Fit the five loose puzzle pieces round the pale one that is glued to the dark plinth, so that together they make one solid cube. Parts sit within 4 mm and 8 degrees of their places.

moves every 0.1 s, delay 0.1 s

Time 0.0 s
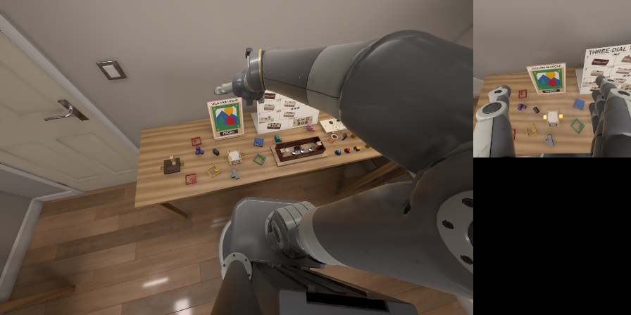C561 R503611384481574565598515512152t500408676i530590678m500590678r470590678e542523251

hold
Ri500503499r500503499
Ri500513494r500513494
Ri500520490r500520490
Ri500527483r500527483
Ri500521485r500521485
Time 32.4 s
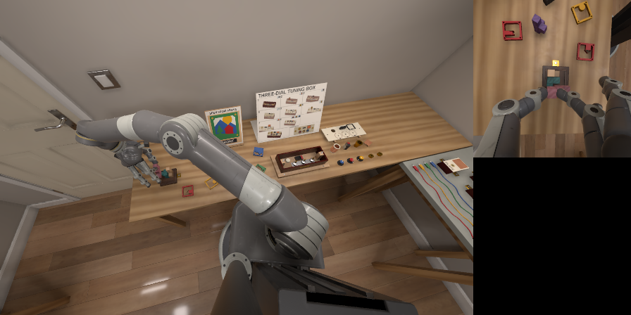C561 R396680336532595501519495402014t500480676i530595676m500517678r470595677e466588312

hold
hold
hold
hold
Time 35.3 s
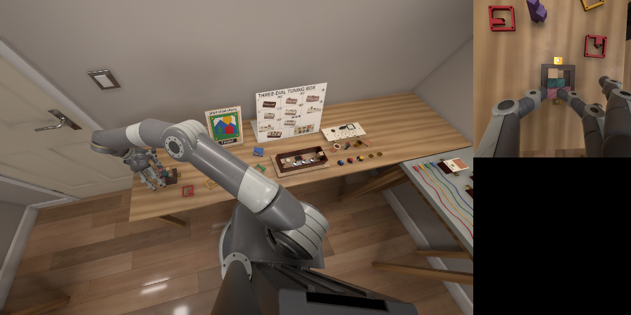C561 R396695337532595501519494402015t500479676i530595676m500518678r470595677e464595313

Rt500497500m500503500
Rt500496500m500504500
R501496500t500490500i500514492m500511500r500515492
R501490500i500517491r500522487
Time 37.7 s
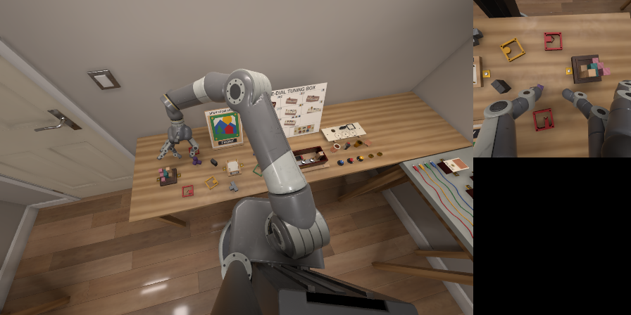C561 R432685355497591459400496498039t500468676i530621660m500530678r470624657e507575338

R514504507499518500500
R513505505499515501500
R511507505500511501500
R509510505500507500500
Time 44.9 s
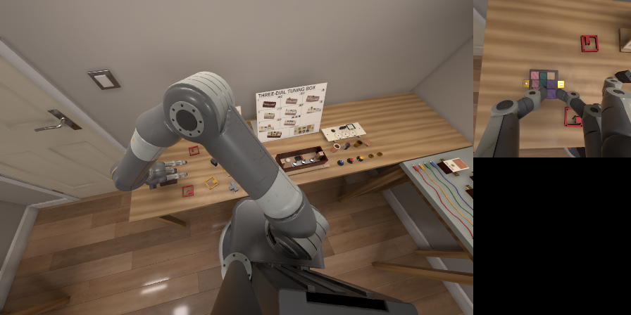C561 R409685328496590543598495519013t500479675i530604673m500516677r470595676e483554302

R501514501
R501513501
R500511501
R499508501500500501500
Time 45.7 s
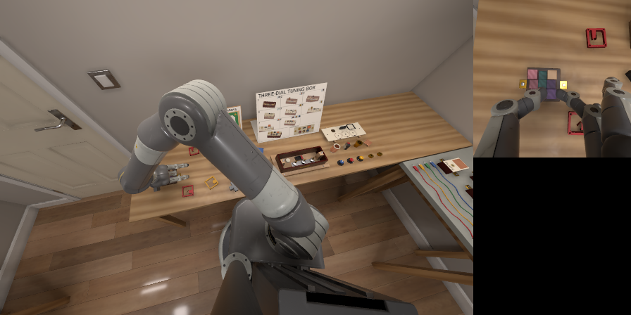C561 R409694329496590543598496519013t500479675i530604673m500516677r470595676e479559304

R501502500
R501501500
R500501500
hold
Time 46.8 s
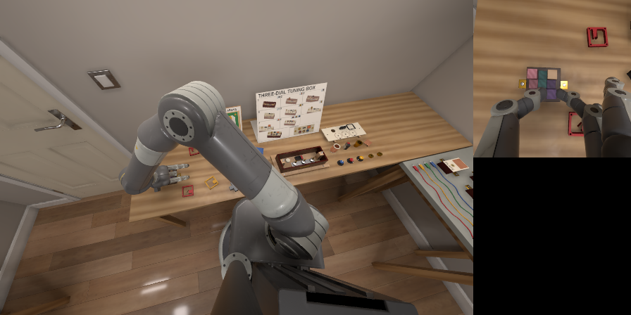C561 R409695329496590543598496519014t500479675i530605672m500516677r470595676e479560304

Rt500497500m500504500
R500499500t500492500i500507496m500510500r500508496
R500495500i500512492m500510501r500517491
R500490500t500494501i500519487r500519489
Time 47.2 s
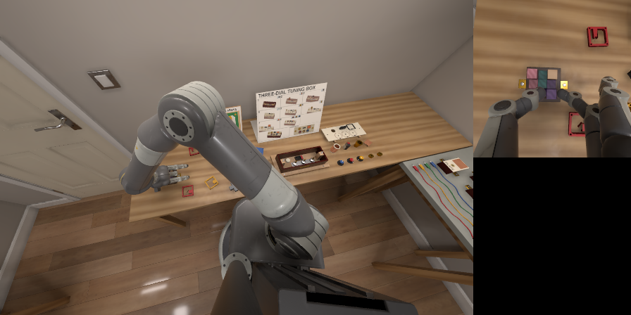C561 R409695329496590543598496519021t500476675i530600675m500520677r470595676e479560304

R501484500i500513491r500516489
R504480501500498500500m500502500r500513490
R509480504499493501500t500499500i500505495r500510492
R513482507498487502500t500499500i500506494
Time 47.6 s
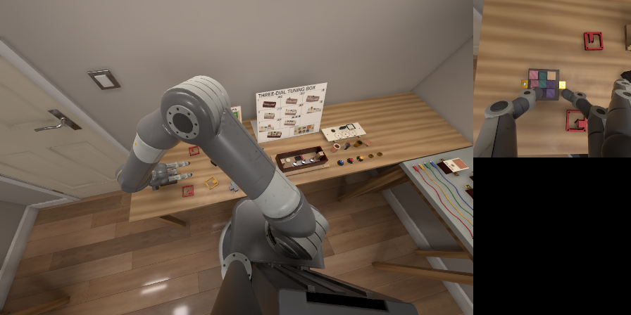C561 R410688329495590543598496520037t500469676i530617664m500529678r470618663e482556303

R517486510496481504500i500507494r500503497
R520490511496476506500i500506495
R523492513497472507500
R524494513498468508500
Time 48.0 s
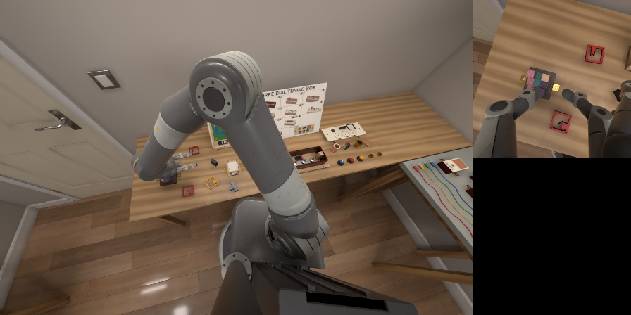C561 R416682333479591536588502547038t500468676i530624658m500530678r470624658e498547306

R524496513501466508500
R523498512503466507500e540496515
R521500510504466505500e534501516
R519500511506466504500e522500508
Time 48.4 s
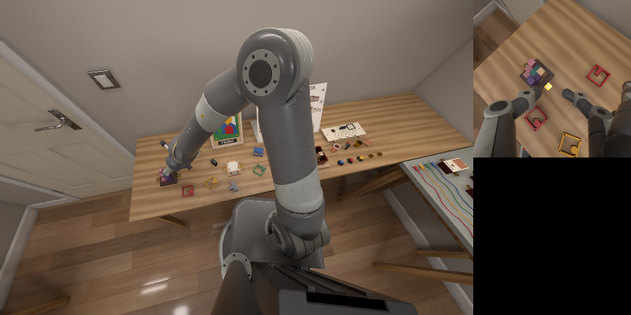C561 R426680338455587520554508584038t500468676i530625657m500530678r470624657e517542312

R517500511507466503500
R516500509508466502500
R516501508509466502500
R516501510510467501500
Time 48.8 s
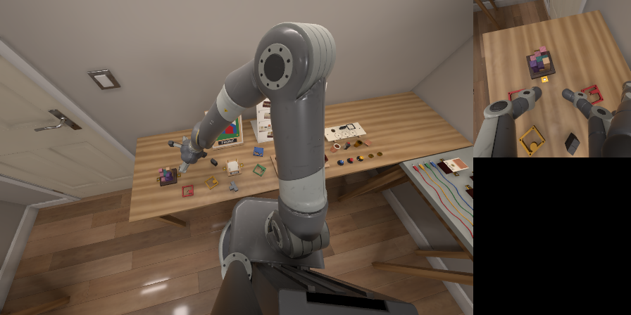C561 R433679342445584503503499600038t500468676i530625657m500530678r470624657e523541314

R515501509511468500500
R513500507511468499500
R513500508511467498500
R514500509512468498500
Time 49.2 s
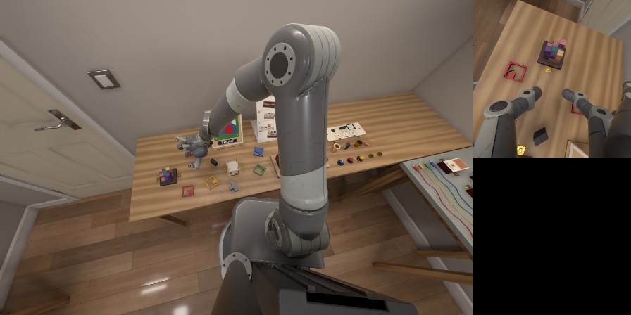C561 R439680344446584491460484590038t500468676i530625657m500530678r470624657e526543317

R513501508513468498500
R513500507513468497500
R513500507513468496500
R513501507513469495500
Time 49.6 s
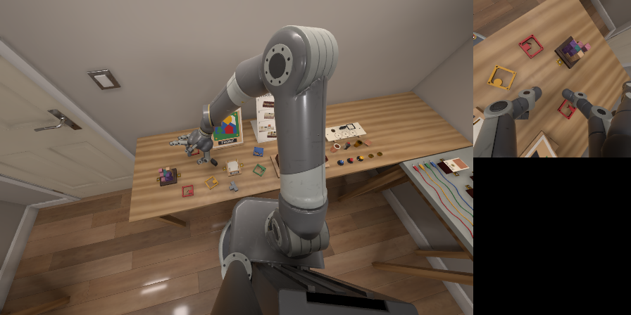C561 R445680348456588482421471554038t500468676i530625657m500530678r470624657e526544319

R513502507513469495500
R514502506513469494500
R514503506513469494500
R514505506512469493500
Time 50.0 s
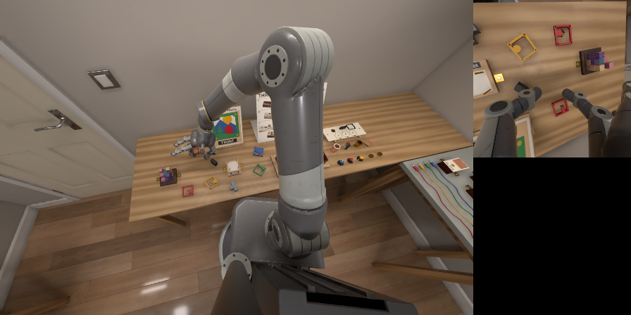C561 R453681351473595484404472497038t500468676i530625657m500530678r470624657e523544317

R513506506511470493500e487499495
R512507505509472494500
R511508504507476494500
R510509504506478495500
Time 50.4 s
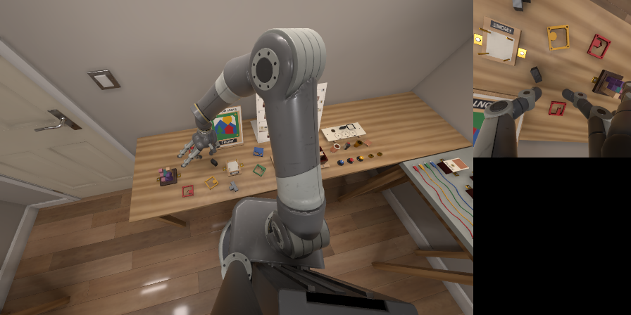C561 R459684354488599491415485450038t500468676i530625657m500530678r470624657e520544316

R508511503504481496500
R507513502503485497500
R506515503502490499500
R504516502501494500500
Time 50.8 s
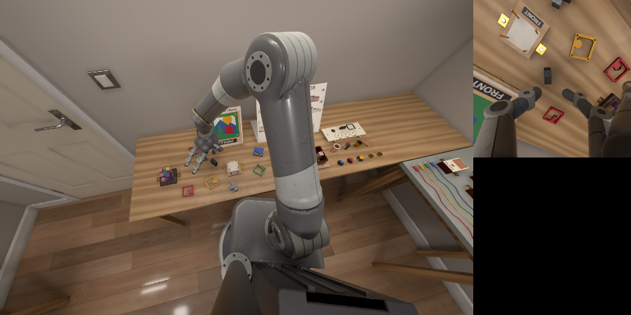C561 R463688356496600495431493428038t500468676i530625657m500530678r470624657e518546318

R503514501501497500500
R501509500
R500504500
hold
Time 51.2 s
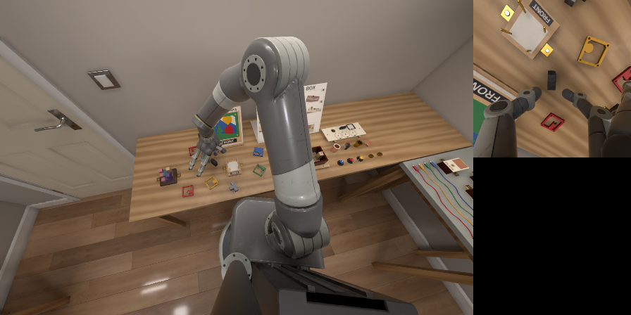C561 R465694356497600496438495422038t500468676i530625657m500530678r470624657e517549321

hold
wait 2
R500504499
R500508499500501500500
R500513499
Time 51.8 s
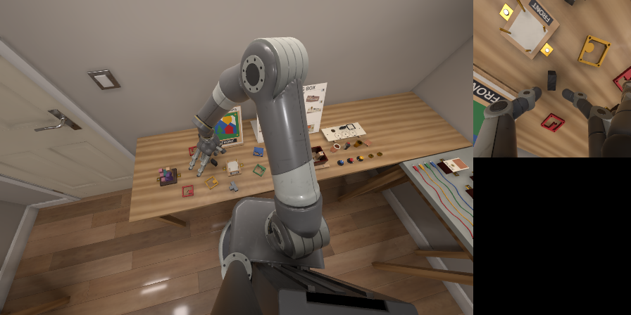C561 R464696356497600496437495422038t500468676i530625657m500530678r470624657e516550321

R500515500
R501512500
R500507500500500500500
R500503499
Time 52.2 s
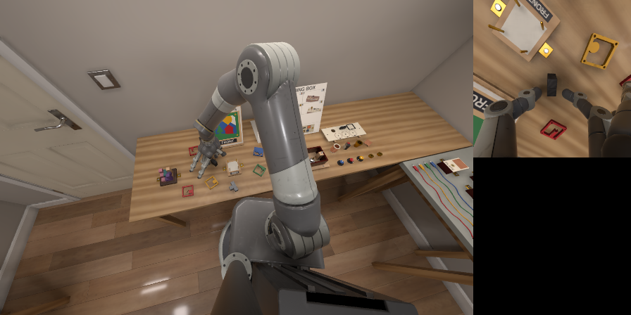C561 R465701356497600496437495423038t500468676i530625657m500530678r470624657e514553324

hold
hold
hold
Rt500508500m500492500
Rt500512500m500488500
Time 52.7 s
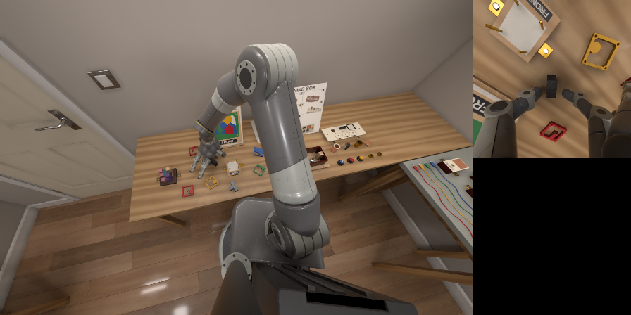C561 R465702356497600496437495423038t500468676i530625657m500529678r470624657e514553324

Rt500512500m500488500
Rt500504499i500499501m500495498r500499501
Rt500503500i500501500m500497500r500501500
Rt500504499i500499501m500494498r500499501
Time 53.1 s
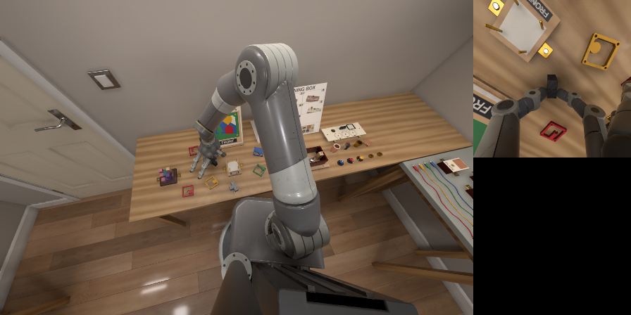C561 R465702356497600496437495423017t500478676i530624657m500519678r470624657e514553324

Rt500509497i500494505m500487496r500494505
Rt500513495i500492507m500480492r500493506
R500497500t500513495i500492506r500492506
R500493500i500494504r500492506
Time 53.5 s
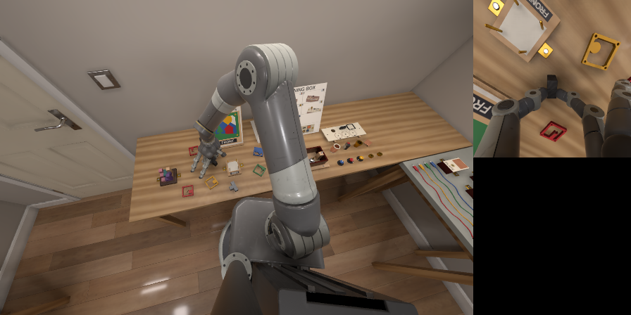C561 R465702356497600496437495423013t500480675i530617664m500517677r470620661e514553324

R500486500500501500500t500511496i500495504m500483493r500492506
R500479500500504500500i500499501m500484494r500492505
R498475499500508500500t500510496i500501499r500492505
R496474498499514500500m500485494r500492505
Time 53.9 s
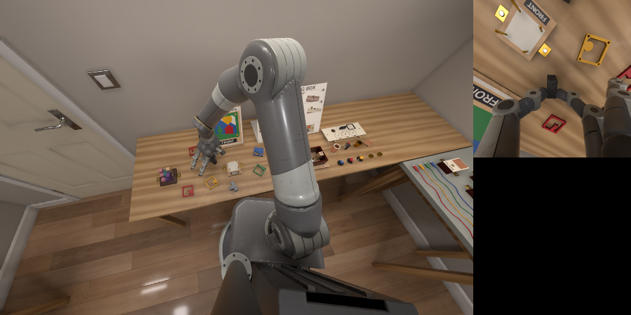C561 R464696356497600496435495425013t500480675i530609670m500516677r470611668e516550321

R492473496499521500500i500499500r500492505
R488472495500526500500r500492504
R483473492500529499500r500493503
R477476489500531499500t500509497r500495502
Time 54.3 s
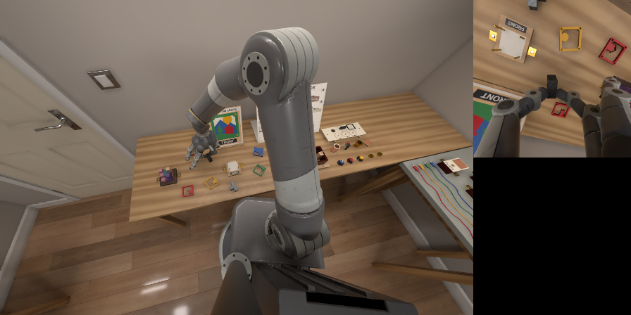C561 R460683354495600498412495453013t500480675i530602674m500517678r470599674e516543313

R472481487500532500500r500496502
R468487485500532500500
R467492484500532500500
R465496484500532500500
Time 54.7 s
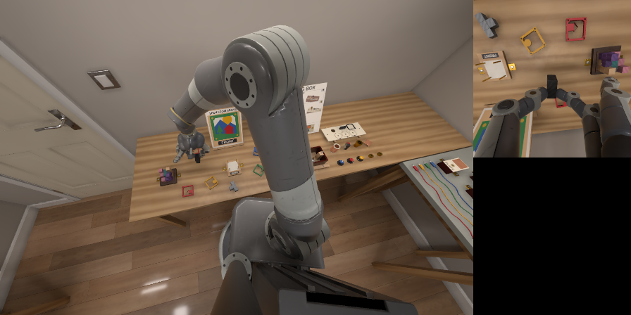C561 R447675348495600500400495501013t500480675i530602674m500517678r470595676e509539304

R466499484500532500500m500486495
R466500484500533500500
R465500484500533500500e473507483
R465500484500532501500e473508482
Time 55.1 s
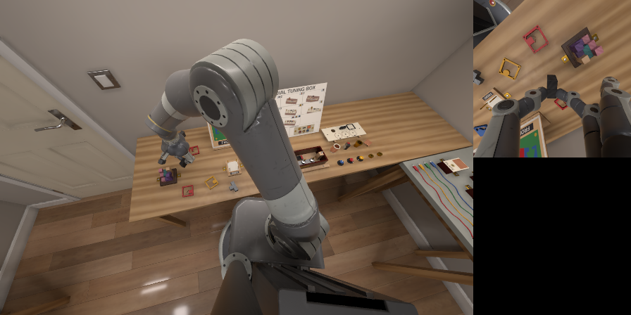C561 R432675341496600502413496550013t500480675i530602674m500517678r470594676e498541298

R467500484500531501500e475509484
R469501486500529500500e477510486
R472502487501527500500e478510488
R475503488501524500500e481510489
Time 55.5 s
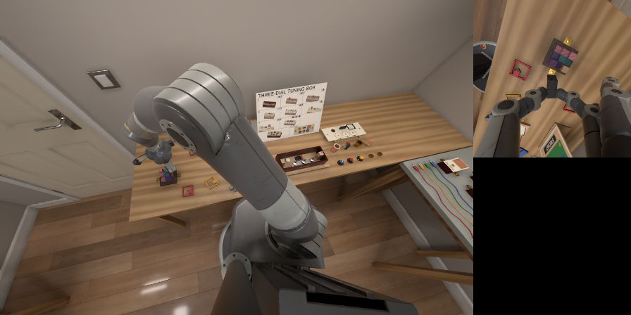C561 R418675335497600504441496581013t500480675i530602674m500517678r470594677e486545291

R478504489500520501500m500487495e482510490
R480505491500516501500e484511491
R482508492500513501500e485511494
R485512493500508501500e486512497
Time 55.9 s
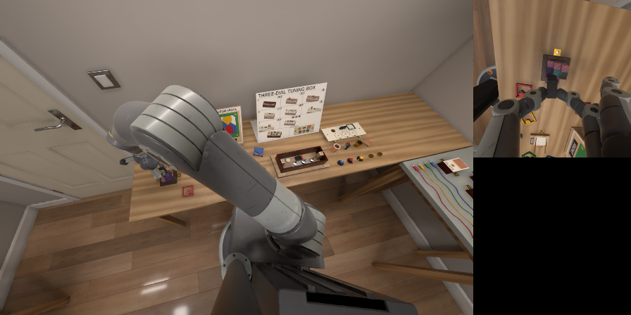C561 R408676331499600505470495595013t500480675i530602674m500517678r470594677e478550286

R490512495501504500500e489510499
R495510498e493507501
R499506500500500501500e497503501
Re499501501
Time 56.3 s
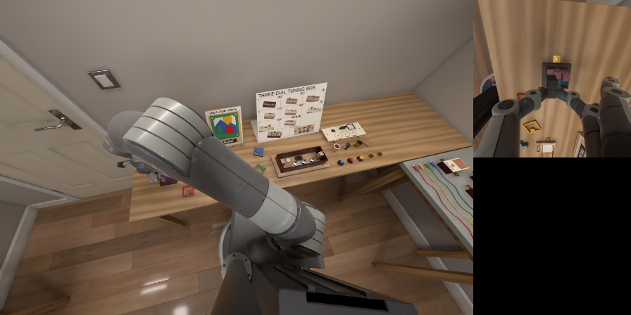C561 R403682328499600505478495598013t500480675i530602674m500517678r470594677e473555285

hold
hold
R500500499
R500500500500501500500
hold
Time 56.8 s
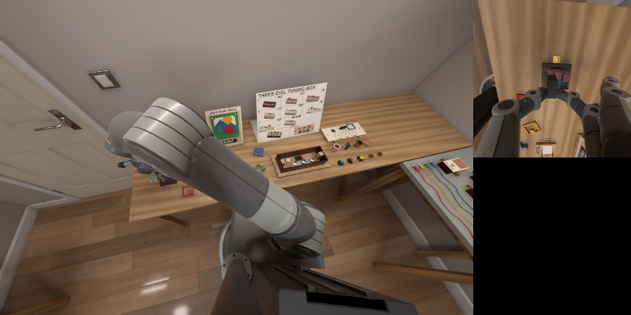C561 R403682328499600505479495598013t500480675i530602674m500517678r470594677e473555285

hold
hold
R501501499
R502502499
R502504499
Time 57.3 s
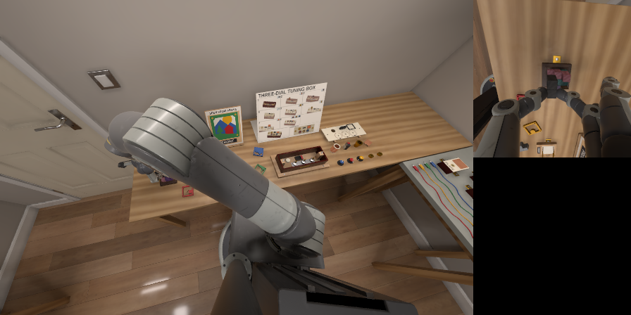C561 R403683328499600505479495598013t500480675i530602674m500517678r470594677e473555285

R501505499
R500505500
R500505500
R501505500
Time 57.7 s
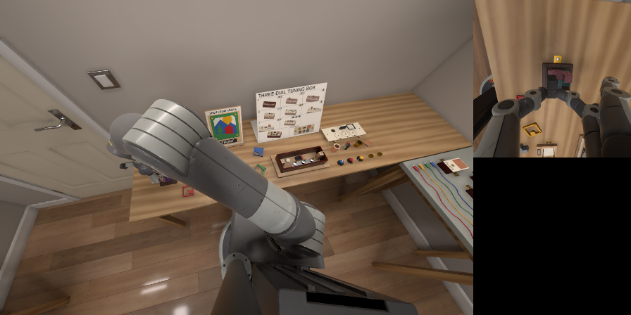C561 R404685328499600505479495598013t500480675i530602674m500517678r470594677e473556286

R501505499
R500505499500500501500
R500505500
R500505500
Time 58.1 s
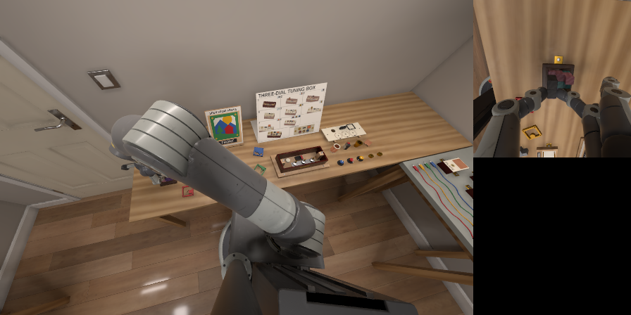C561 R404687328498600505479495598013t500480675i530602674m500517678r470594677e472556286

R500505500
R500505500
R501505500
R501505500
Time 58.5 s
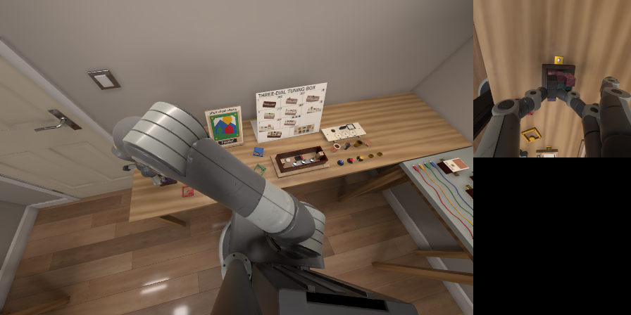C561 R404690328498600505479495598013t500480675i530602674m500517678r470594677e471558286

R501505500
R500505500
R500505500
R501505501
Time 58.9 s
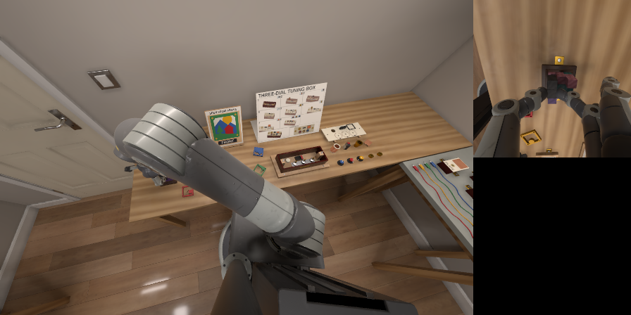C561 R404692328498600505479495598013t500480675i530602674m500517678r470594677e470559287

R501505501
R501503500
R500501499
hold
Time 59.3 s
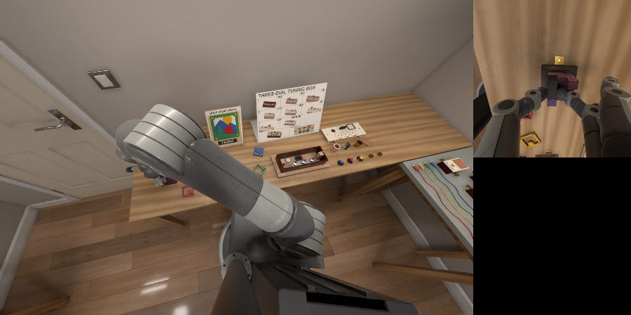C561 R404694328498600505479495598013t500480675i530602674m500517678r470594677e470560287

R500500500
hold
Rt500504499i500503498m500493498
Rt500500501i500501500m500499500
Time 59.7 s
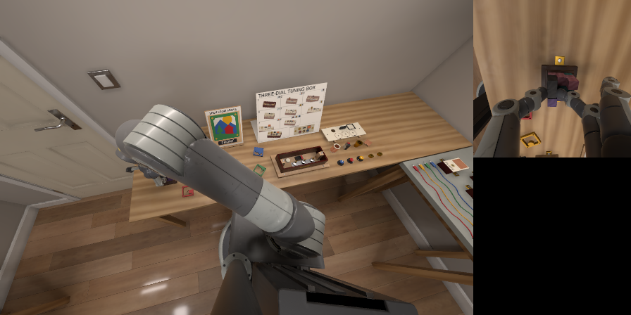C561 R404694328498600505479495598013t500480675i530602674m500517678r470594677e470560287

Rt500499500m500501500
Rt500498500m500503500
Rt500497499
Rm500503499r500502499
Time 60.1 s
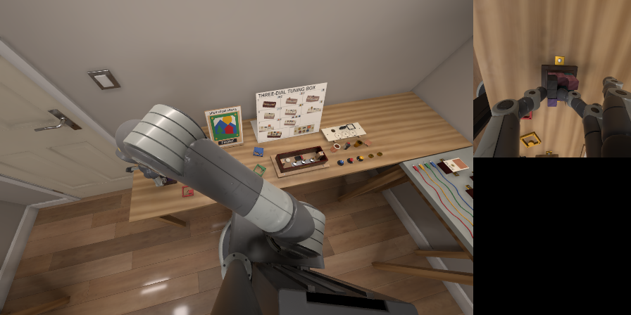C561 R404694328498600505479495598018t500478676i530602674m500519678r470594677e470560287

R500498499t500499500i500507495m500502500r500510495
R500493499i500513491r500517491
R501491500i500516488r500517490
R501492500i500514490m500501500r500516489
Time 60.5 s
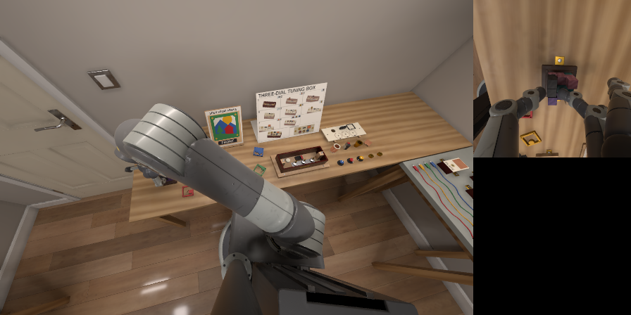C561 R404692328498600505479495598022t500476676i530611668m500521678r470607670e470559287

R500494500t500499500i500510492r500514490
Ri500506495r500511492
Ri500504497r500506495
hold
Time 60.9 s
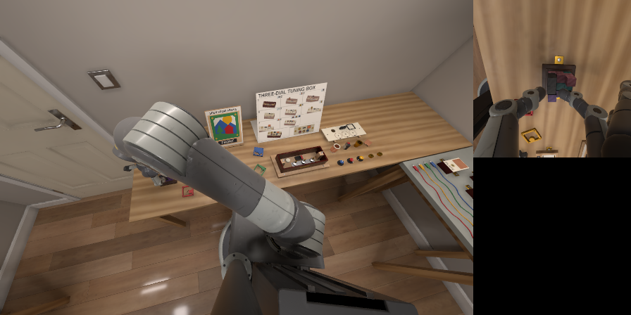C561 R404690328498600505479495598023t500476676i530623659m500522678r470624658e471558287

Rr500502498
R501497500t500492500m500509500
R501493500t500483500i500502498m500517500
R505487500500502501500t500476500m500524500
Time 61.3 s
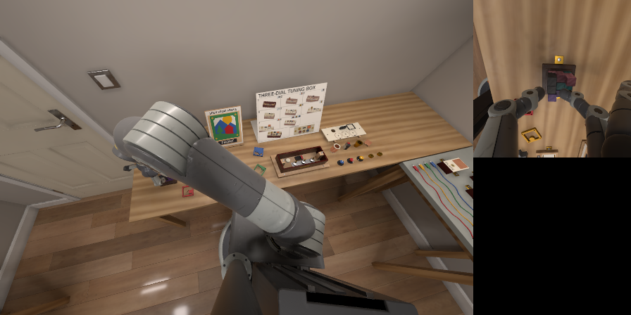C561 R404690328498600505479495598026t500474676i530623659m500524678r470622659e471557287

R512483500499505503500t500480500m500519500
R519483500498508506500r500503497
R525486501497512509500
R527490502495516512500
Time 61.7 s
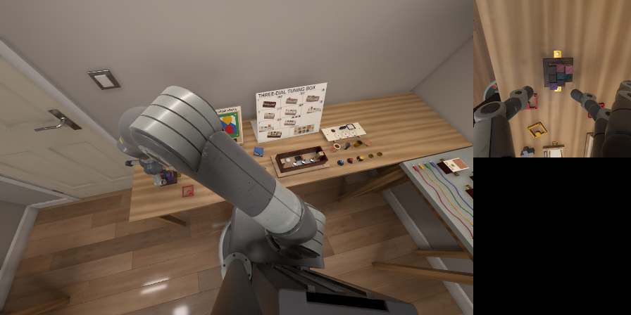C561 R409683328493600504487495599072t500452676i530623659m500547678r470623659e478550286

R527494503493518515500
R528497503493519515500
R527499503493521513500
R526500502494523512500
